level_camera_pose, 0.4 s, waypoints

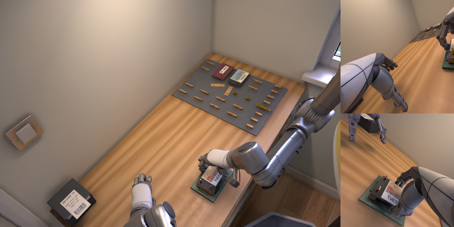R 85 902 481, -2 100 2, -80 -2 60, 67, tips 12 9 134, 26 92 136, 7 92 135, -11 46 63. L -144 889 400, 6 94 33, 24 31 -92, 104, tips 9 10 133, 25 -112 135, 6 -113 135, -11 -113 131. Base. Camera 956, -6 75 66, 100 9 0
R521726370498600502420498560067t500500500i500500500m500500500r500500500 L464722350506594533524531408104t500500500i500500500m500500500r500500500 B500500500

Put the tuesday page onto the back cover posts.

R521725370498600502420498560067t500499500i500501500m500501500r500499500
